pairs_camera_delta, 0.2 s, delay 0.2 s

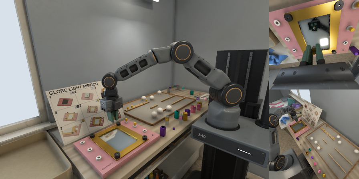R -108 140 703, 3 97 25, 72 -20 67, 13. Base. Camera 450, -3 -97 -25

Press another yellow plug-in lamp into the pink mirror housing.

position x=-27 y=+41 z=-86 rotation rx=-0.2 ry=+0.1 rz=+0.1 grip=-13 | base forward=+0 left=+0 turn_left=+0.0
